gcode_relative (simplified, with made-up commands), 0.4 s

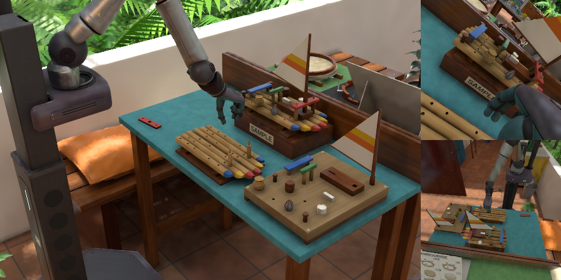R 490 -235 151, 1 0 -100, 100 -1 1, 34, tips 15 22 124, 24 71 125, 7 71 125, -10 41 66, -21 39 59. Base. Camera -476 -1471 986, 50 70 -50, 80 -59 -3

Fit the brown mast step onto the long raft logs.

G91 G1 X0.3 Y0.0 Z3.1 A0.0 B0.0 C0.0 S33.8
